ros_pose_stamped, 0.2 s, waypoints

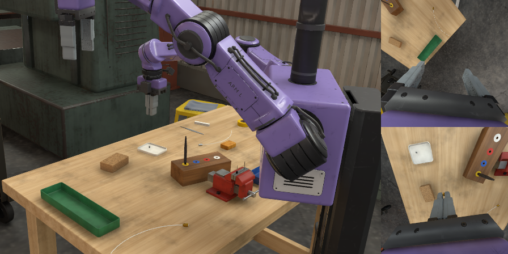R 513 -359 1044, 0 -1 -100, -93 38 -1, 5. L 568 121 1349, 0 0 -100, 0 100 0, 94. Base. Camera 165 1068 1559, 13 -92 -36, -99 -16 5
right_pose: {position: {x: 0.5135, y: -0.3593, z: 1.0443}, orientation: {x: -0.557, y: 0.831, z: -0.004, w: 0.000}}
right_gripper: {position: 0.0050}
left_pose: {position: {x: 0.5683, y: 0.1211, z: 1.3488}, orientation: {x: 0.000, y: 1.000, z: 0.001, w: 0.000}}
left_gripper: {position: 0.0940}
base: {forward: 0.0000, left: 0.0000, turn_left: 0.000}

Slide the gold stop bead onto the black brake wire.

right_pose: {position: {x: 0.5011, y: -0.2850, z: 1.0442}, orientation: {x: -0.573, y: 0.820, z: -0.002, w: 0.000}}
right_gripper: {position: 0.0000}
left_pose: {position: {x: 0.5687, y: 0.1209, z: 1.3487}, orientation: {x: 0.000, y: 1.000, z: 0.001, w: 0.000}}
base: {forward: 0.0003, left: 0.0000, turn_left: 0.000}
